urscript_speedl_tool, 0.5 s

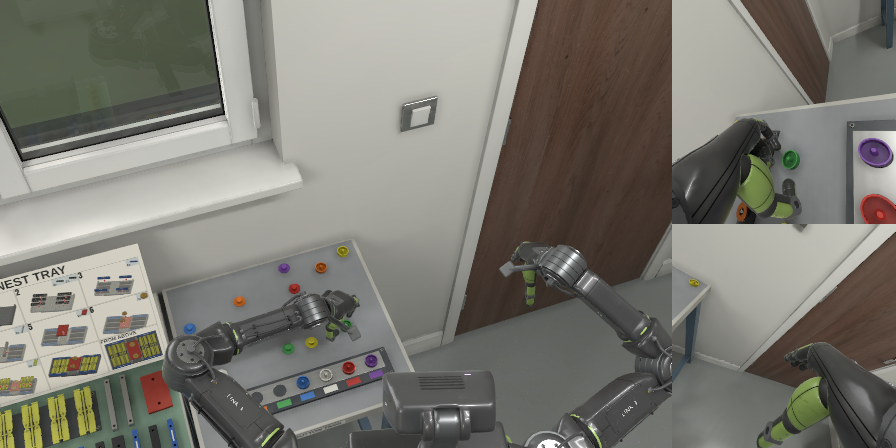R 415 1368 932, 0 100 0, -8 0 100, 96, tips 15 -12 123, 21 106 124, 4 106 125, -13 107 122, -28 104 102. L 20 1579 939, 1 100 1, -54 1 -84, 27, tips 17 -18 106, 16 -76 107, 7 -43 74, -10 -41 66, -22 -39 60. Base. Camera 2406, 0 78 62, 100 0 0

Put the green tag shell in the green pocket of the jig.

speedl(in_tool([0.000, -0.001, 0.000, 0.00, 0.00, 0.00]), a=5) # right
rq_move(0) # right
set_thumb([0.000, 0.000, 0.000]) # right
set_index([0.000, 0.000, 0.000]) # right
set_middle([0.000, 0.000, 0.000]) # right
set_ring([0.000, 0.000, 0.000]) # right
set_little([0.000, 0.000, 0.000]) # right
speedl(in_tool([0.000, -0.021, 0.027, -0.01, 0.00, -0.06]), a=5) # left
rq_move(184) # left
set_thumb([0.000, 0.000, 0.000]) # left
set_index([0.000, 0.000, 0.000]) # left
set_middle([0.000, 0.000, 0.000]) # left
set_ring([0.000, 0.000, 0.000]) # left
set_little([0.000, 0.000, 0.000]) # left
set_base([0.000, 0.000, 0.000])
